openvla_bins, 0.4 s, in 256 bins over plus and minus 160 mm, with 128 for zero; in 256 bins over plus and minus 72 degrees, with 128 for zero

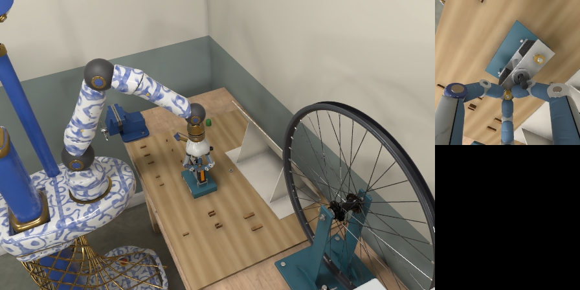R -67 85 1433, 4 75 66, 87 -35 35, 14, tips 0 -15 132, 13 8 132, -13 8 132. Base. Camera 1140, -4 -75 -66

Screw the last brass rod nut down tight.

128 128 128 128 132 132 7 128 132 128 124 126 128 132 126 128 128 128 128
